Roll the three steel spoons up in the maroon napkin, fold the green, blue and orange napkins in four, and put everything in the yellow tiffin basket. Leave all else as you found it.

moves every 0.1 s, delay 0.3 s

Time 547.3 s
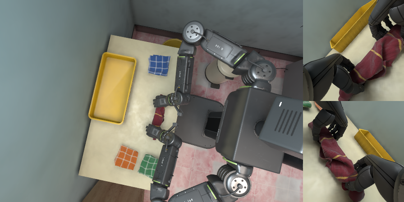C585 R511745265501600500401501490025t513517605i517561606m504549605r489552602l476545592e546679340 L502745232500600500593500464036t513493605i517444606m503444607r490448602l477446591e508671155

Rm500495500r500495500 Lt500487499i500506498
Rt500504500m500499499r500498500l499503500 Lt500486499i500508498m501506498r500504499l500502500
Rt501509499i500495499m500499498r500499500l500506500 Lt500485499
Rt501514498i500493499m500498498 Lt499484499i500509498
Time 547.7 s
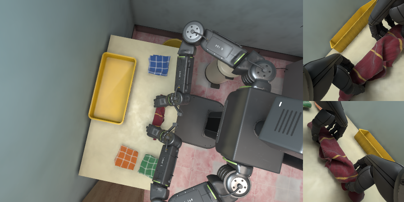C585 R511745265500600500401500490021t512517604i517559605m504542606r489547602l477540592e546679340 L502745232500600500593500464036t514494604i517446606m503446606r489450603l477451592e508671155

Rt501515497i500492499m500497499r500499500 Lm500506498
Rt501509498i500494499l500500499 Lt499484498i500509498m500506498r501504499l500501500
Rt500501500r500498500l500498500 Lt500488498i500508498m500505499r500505500l500504500
Rm500499500r500498500 Li499508498m500505499
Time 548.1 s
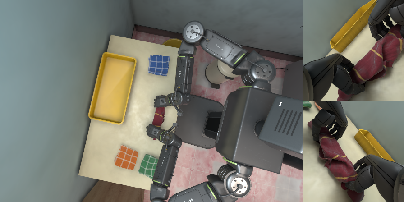C585 R511745265500600500401500490016t513521604i517558605m504541604r489544602l477545592e546679340 L502745232500600500593500464032t514492604i518447605m504447606r489451603l477452592e508671155

Rt500501500 Lt501489498i499508498
Rm500499500r500499500 Lt501488498i499508498m500504499r500503499l501503500
Rr500499500l500499500 Lt501487498i500508498
Rm500499500 Li500509498r501503499l501503500
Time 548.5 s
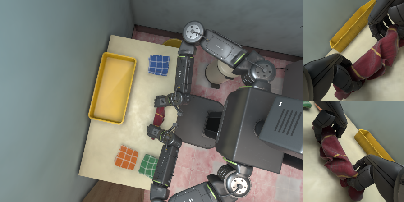C585 R510745265500600500401500490007t513527603i517554605m504538604r489543602l477544592e546679340 L502745232500600500593500464019t513484604i518452605m503454604r489456603l476455592e508671155

Lt501486498m500504500
Ri500497500 Lr501503500l501503499
Lt501484497i499510497r500504499
Rt500502500m500499500r500499500 Li499511497m501504499r500504499l501503499
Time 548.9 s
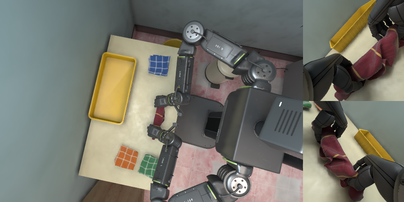C585 R510745265500600500401500489006t513527603i517554605m504538604r489542602l477543592e546679340 L502745232500600500593500464018t513485604i518452605m503455604r489458603l476456592e508671155

Rl500499500
Rt500503500i500497499 Li498510497m500503499
Rr500499500 Lt500487498i498508497
Lt500489499i499507498
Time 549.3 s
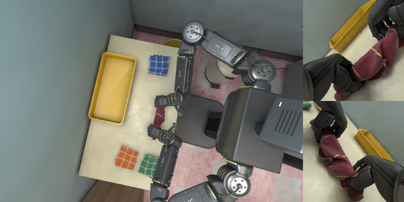C585 R510745265500600500401500490006t513527603i517553605m503538605r489541602l477543592e546679340 L502745232500600500593500464018t513486604i519453606m503457605r489459603l476458592e508671155

Ri500498500r500499500l500499500
Lt500488499i499507498
Lt500487499i499508498
Rt500503499i500497499r500499500 Lm500502500
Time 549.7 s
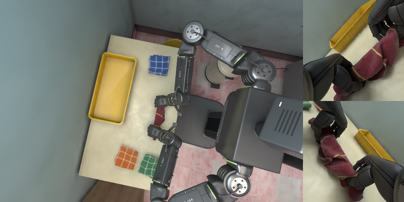C585 R511745265500600500401500489004t513528604i517552605m503538605r489540602l477542592e546679340 L502745232500600500593500464018t513487604i518454606m503458605r489461603l476459592e508671155

hold
Lt500485498m500502500
Li499509497
hold
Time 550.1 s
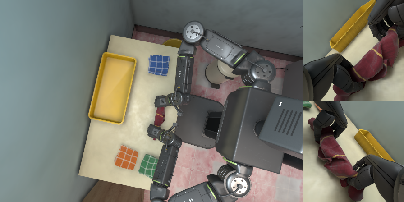C585 R510745265500600500401500489003t513528604i517551605m503538605r489539602l477541592e546679340 L502745232500600500593500464019t513488605i519453607m503459605r489461602l476460592e508671155

Lm501502499
hold
hold
R501496500 L501496500
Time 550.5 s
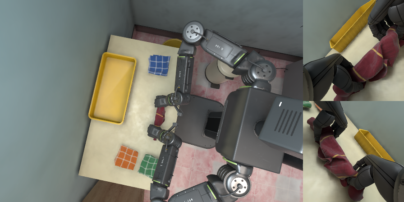C585 R510745265500600500401500489003t513529603i517550605m503538605r489538602l477541592e546679340 L502745232500600500593500464019t513488605i519455606m503459605r489461602l476460592e508671155

R501493500500500501500 L501492500500500501500
R500489500500500502500 L500489501e499492501
R500488500501500502500 L500487501500500502500
R500488500501500502500m500498499e497489500 L500487501501500502500
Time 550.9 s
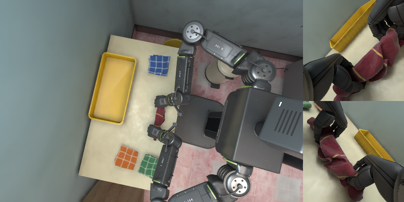C585 R510745265500600500401500489002t513529603i517550604m503538605r489538602l477541592e546679340 L502745232500600500593500464018t513488605i519455606m504459605r489461602l476460592e508671155

R501488500t500503499e496486499 L500487500m500501500
R501488500e496483500 L500487500501499502500t501489499i499506498
R501488500500500502500e496482499 L500488500t502488498i499507497m500502499
Re497487499 L501491500t502486497i498508497
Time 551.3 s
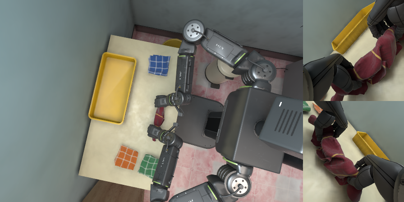C585 R510741265498600501401498489001t514530603i517549604m503538605r489538602l477541592e546677340 L502741232498600500593502464011t512483604i519457606m504461604r489462602l476460592e507668155

R501495500 Lt502485497i498508497m500502499
Rt499503500i500499500 Lt502485497i499508497m500502500
Lt502485497
Rl500499500 Lm500502500
